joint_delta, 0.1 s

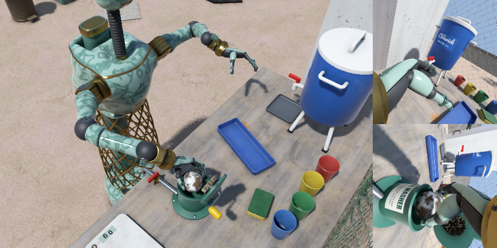R joints 115 41 64 67 -47 -42 -81, 564 -180 126, 59 -10 -80, 17 98 0, 60, tips 13 3 105, 18 76 106, 3 75 105. L joints 151 100 53 136 47 58 -50, 432 287 214, 78 -54 -31, -56 -83 1, 81, tips 13 10 103, 18 -89 104, 3 -89 105. Torso joints 612. Camera 915 -626 1083, -42 49 -76, 76 65 0

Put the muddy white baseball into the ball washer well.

R490503496509499514497485t501518499i499488500m500494500 L500500499500500499500500
